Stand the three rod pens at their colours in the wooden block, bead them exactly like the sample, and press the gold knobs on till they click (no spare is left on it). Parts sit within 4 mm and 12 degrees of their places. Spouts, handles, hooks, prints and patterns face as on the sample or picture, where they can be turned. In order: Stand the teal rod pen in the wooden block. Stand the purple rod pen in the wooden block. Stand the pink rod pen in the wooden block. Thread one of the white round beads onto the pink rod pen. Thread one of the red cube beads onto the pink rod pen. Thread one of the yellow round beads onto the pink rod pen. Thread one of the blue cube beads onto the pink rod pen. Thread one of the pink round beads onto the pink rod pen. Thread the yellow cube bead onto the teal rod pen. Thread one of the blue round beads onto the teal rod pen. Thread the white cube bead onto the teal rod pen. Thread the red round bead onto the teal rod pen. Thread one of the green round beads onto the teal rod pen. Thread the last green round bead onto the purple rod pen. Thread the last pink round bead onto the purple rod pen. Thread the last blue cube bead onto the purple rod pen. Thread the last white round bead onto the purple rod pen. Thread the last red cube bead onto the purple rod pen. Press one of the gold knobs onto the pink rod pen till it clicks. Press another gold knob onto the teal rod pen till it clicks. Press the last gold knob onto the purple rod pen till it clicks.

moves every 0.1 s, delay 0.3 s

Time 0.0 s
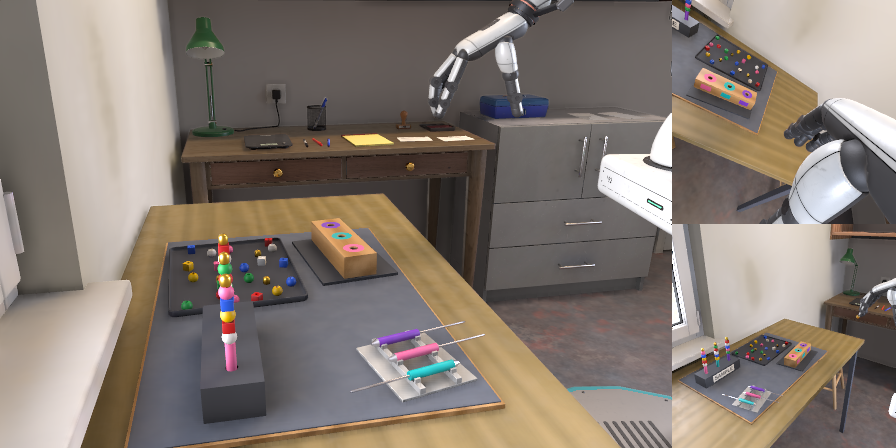C519 R573544552500600500400500498136t521485675i530648677m506649678r482650673l460647646e671430496

hold
Ri499500500m500498500
Ri497500500m500473498r500485502l500497502
Ri494500500m501437479r501441491l502469509
Ri493500499m502422446r502416458l509424494
Rm503444439r503429424l511413454
Rm502476456r501467433l506445432
Rm501495483r501494465l502484451
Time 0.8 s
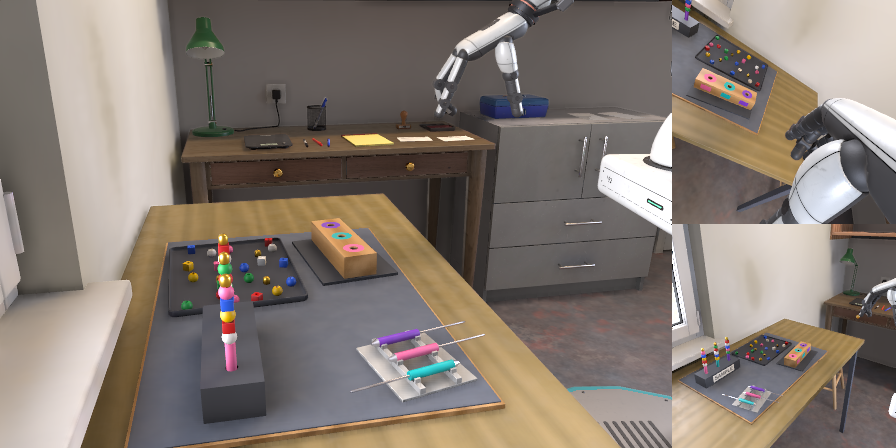C519 R573544552500600500400500498119t521485675i525648677m506601667r483609671l461627653e671430496

R500500500m500498491l499502479
Ri499501500m500500493r501500497l501501494
R500499500t500506501i499496500r501500498l501501495
Rt500511501i500490500
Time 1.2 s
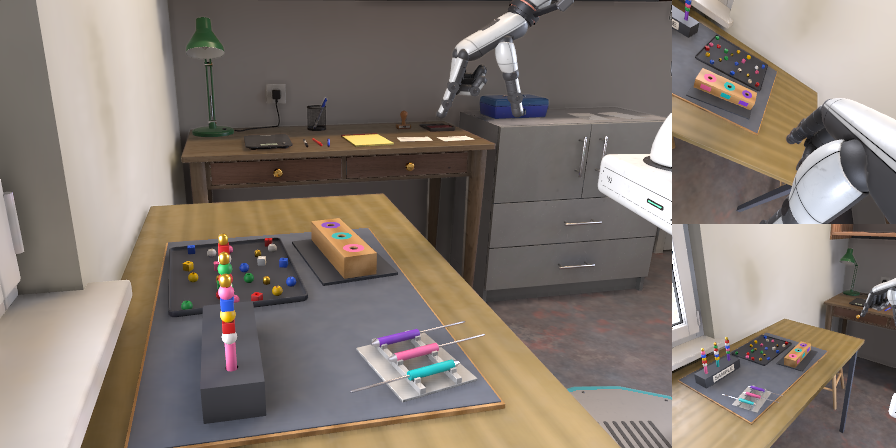C519 R573544552500600500400500498097t521484675i522643678m509562612r485557596l469554590e671430496

R500499500t500513501i500488500
Rt500513500i500489500
Rt500512500i500488500
Rt500513500i500488500
